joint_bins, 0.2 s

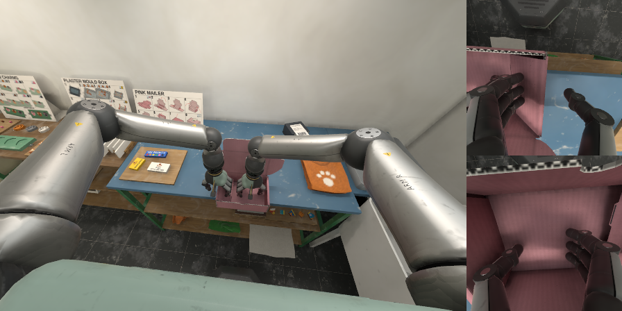R joints 82 11 -112 83 -65 -5 72, 508 -35 840, 1 0 -100, 0 100 0, 71, tips 0 -45 145, 23 43 146, 0 44 146, -23 44 146. L joints 89 26 -114 101 -66 -6 73, 482 116 884, 1 0 -100, 2 100 0, 66, tips 0 42 145, 23 -41 146, 0 -41 146, -23 -41 146. Torso joints 815. Base. Head 6 49. Camera 130 9 1539, 65 7 -75, 10 -99 0

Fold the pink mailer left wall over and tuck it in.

128 128 128 128 128 128 128 143 128 128 128 128 128 128 128 128 128 128 128 128 128 127 126 126 130 129 127 131 128 127 128 128 128 128 128 128 128 128 128 128 128 128 128 128 128 128
